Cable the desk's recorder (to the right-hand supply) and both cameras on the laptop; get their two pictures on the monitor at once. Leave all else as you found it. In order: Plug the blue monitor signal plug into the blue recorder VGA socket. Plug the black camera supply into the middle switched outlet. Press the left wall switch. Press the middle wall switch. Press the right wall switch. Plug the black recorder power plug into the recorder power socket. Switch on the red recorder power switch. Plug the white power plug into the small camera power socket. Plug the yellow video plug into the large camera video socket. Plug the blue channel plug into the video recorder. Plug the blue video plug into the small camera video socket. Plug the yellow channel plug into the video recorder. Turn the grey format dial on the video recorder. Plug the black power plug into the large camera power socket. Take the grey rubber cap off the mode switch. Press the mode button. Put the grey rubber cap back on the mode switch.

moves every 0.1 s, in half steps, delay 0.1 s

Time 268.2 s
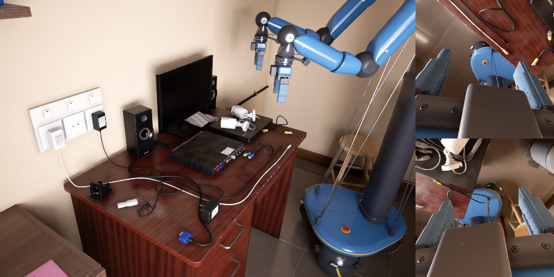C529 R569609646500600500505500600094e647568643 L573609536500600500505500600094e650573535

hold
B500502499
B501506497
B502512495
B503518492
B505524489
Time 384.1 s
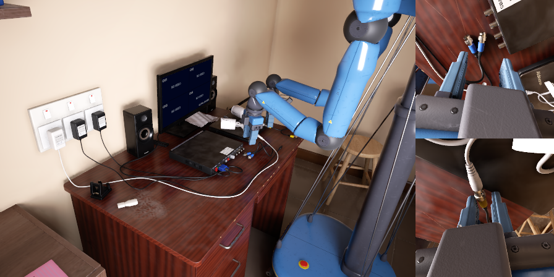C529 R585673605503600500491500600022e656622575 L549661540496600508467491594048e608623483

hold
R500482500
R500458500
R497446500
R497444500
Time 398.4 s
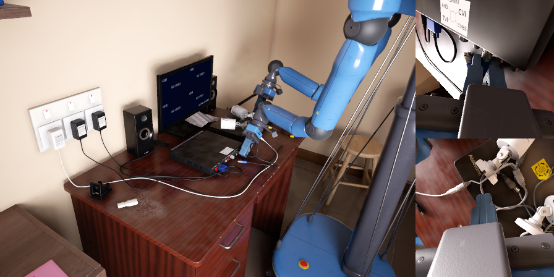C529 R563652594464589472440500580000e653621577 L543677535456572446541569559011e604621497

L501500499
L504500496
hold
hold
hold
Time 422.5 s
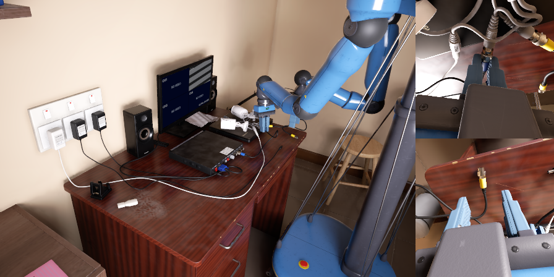C529 R610662586500600500441499419048e685623565 L575672585508598482590500543011e597612520

hold
hold
L500500500
hold
hold
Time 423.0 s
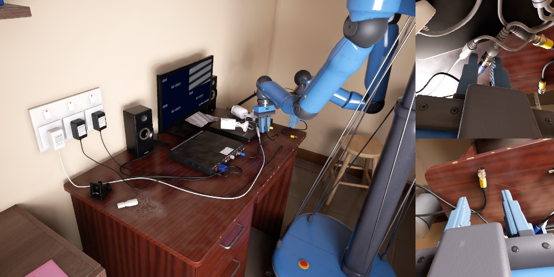C529 R611662586500600500441499419048e685623565 L575672585508598482590500543021e597612520

hold
L500496500
L499476504
L497454509
L496444510
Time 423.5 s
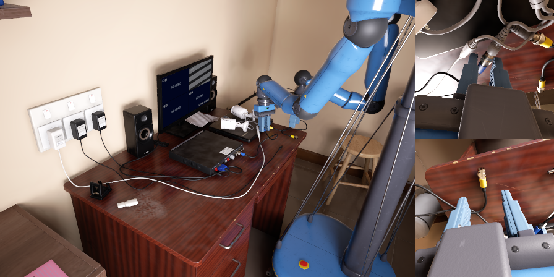C529 R610662586500600500441499419048e685623565 L575670585508598482590500543021e597612521

L495448509
L497470506
L499490501
hold
hold
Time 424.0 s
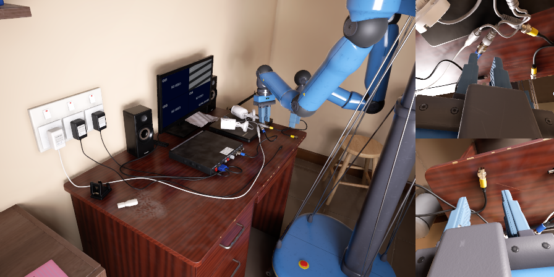C529 R611662586500600500441499419048e685623565 L574660587508598482590500543021e596611523

hold
hold
hold
hold
R500502500500500500477
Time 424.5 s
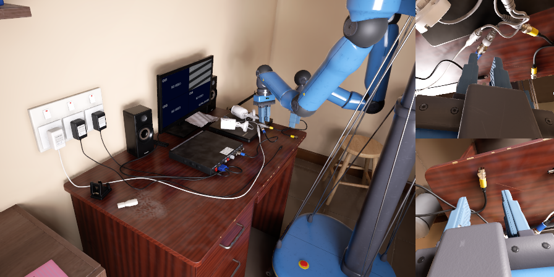C529 R610662586500600500441499419048e685623565 L574660587508598482590500543021e596611523

R500514500500502497500
R501528501498506496500
R503534503497506497500
R503534503497506497500
R501532501497506497500
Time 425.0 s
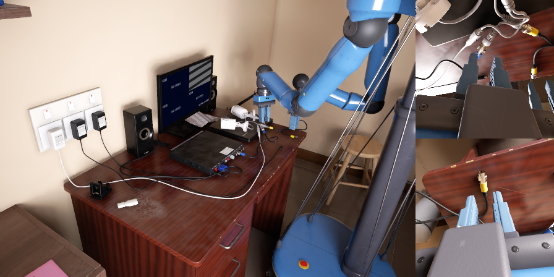C529 R611668586502600498439500421025e685623564 L574660587508598482590500543021e596611523

R501530501500506497500
R503530500
R501528499
R501526499
R503524500
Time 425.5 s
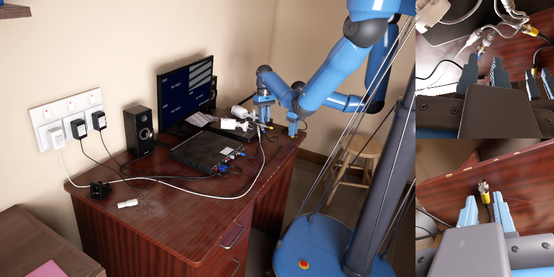C529 R611677587504600498436501423025e685623564 L574660587508598482590500543021e596611523

R503514500
hold
hold
R500500500500500500475
hold
hold
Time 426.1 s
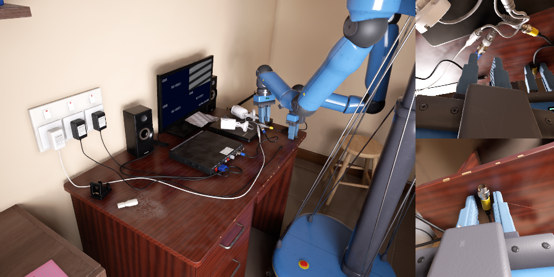C529 R611680587504600498436500423025e686623564 L574660587508598482590500543021e596611523

hold
hold
hold
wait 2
R500470500500500503500 L499478504521500507500
R497440500 L490458505540500513479
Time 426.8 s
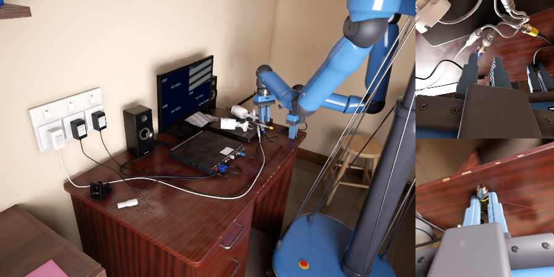C529 R611680587504600498436500423012e686623564 L574660587508598482590500543021e596611523

R496432496500502503500 L469460487540508516500
R490438490502508504500 L447472469534518513500
R478448485499532507500 L427484455530524512500
R470458480496554507500 L417492448527526512500
R463466476493562507500 L415498447527528509500
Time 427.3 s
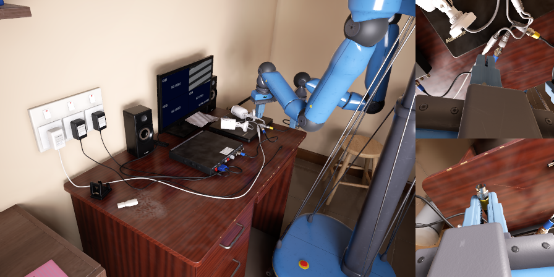C529 R609664585498600498427497431012e685623565 L563651582497599516595498531000e599619505

R461470471495566509500 L418502444530528506500
R460476470495566509500 L421508441531528505500
R460480467496564507500 L423512441533528503500
R460488467497564506500 L425514443533528501500
R458494469500566506500 L426518441533528501500
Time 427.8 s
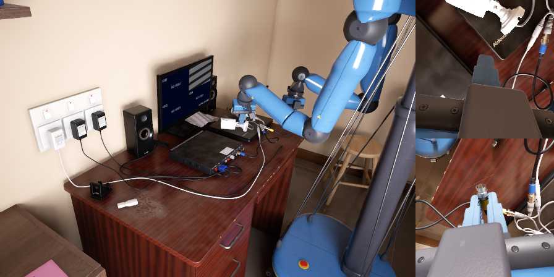C529 R598656577489599497402489487012e679623567 L540652566500589545600498504000e599622490

R458496469502566504500 L432518438535526500500
R458498466502564504500 L443520432534526499500
R459500464502564504500 L458524428532526498500
R460500467503566506500 L476526430528524496500
R460504467503566506500 L489528454517516497500
